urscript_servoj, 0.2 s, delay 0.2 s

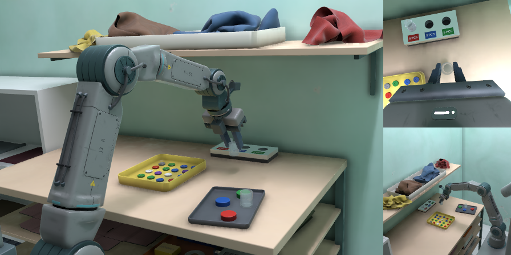R joints 3 19 -3 90 2 42 -1, 668 -59 88, 48 -4 -87, -10 -100 -1, 29. Torso joints 281. Base. Camera -459 -610 451, 83 51 -24, 51 -86 -6
servoj([0.0593, 0.3294, -0.0499, 1.5654, 0.0333, 0.7390, -0.0205])
rq_move(187)
set_torso([0.281])
set_base([0.000, 0.000, 0.0000])

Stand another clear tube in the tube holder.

servoj([0.0355, 0.6005, -0.0288, 1.1669, 0.0315, 0.8570, -0.0163])
rq_move(191)
set_base([0.000, 0.000, 0.0001])
